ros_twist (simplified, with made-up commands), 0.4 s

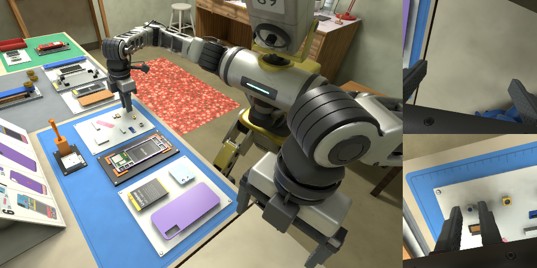R 321 -382 26, 0 0 -100, 12 99 0, 22. L 450 250 177, 0 0 -100, 0 100 0, 110. Base. Camera 661 275 523, -56 -49 -66, -68 73 4

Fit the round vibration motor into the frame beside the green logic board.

right_twist: {linear: {x: 0.000, y: 0.000, z: -0.011}, angular: {x: 0.00, y: 0.00, z: 0.00}}
right_gripper: {position: 0.022}
left_twist: {linear: {x: 0.000, y: 0.000, z: 0.000}, angular: {x: 0.00, y: 0.00, z: 0.00}}
left_gripper: {position: 0.110}
cmd_vel: {linear: {x: 0.000, y: 0.000}, angular: {z: 0.000}}
